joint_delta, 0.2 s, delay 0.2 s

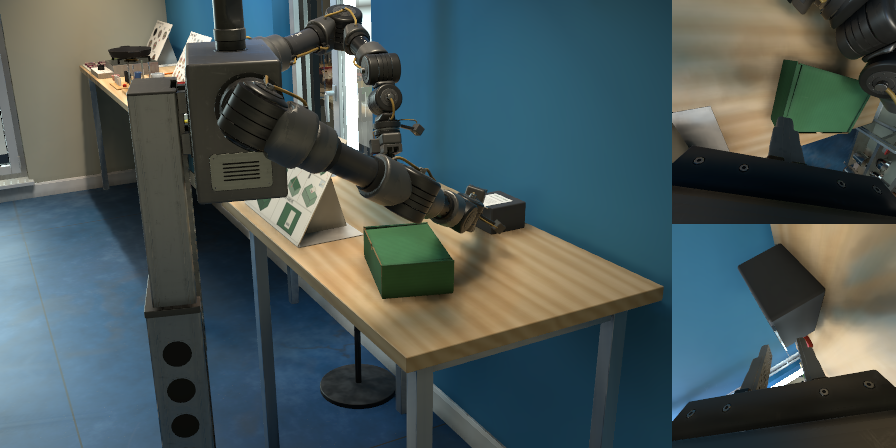R joints 58 -10 -94 38 5 11 -10, 667 220 78, 45 86 -24, -33 -9 -94, 36. L joints 106 39 -117 126 -49 3 -8, 426 168 173, -1 -35 -94, -4 -94 35, 0. Torso joints 848. Base. Camera -18 -1619 739, 16 93 -34, 98 -18 -3

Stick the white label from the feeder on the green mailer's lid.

R500500500500500501500464 L500499500500500500501500 B500500500
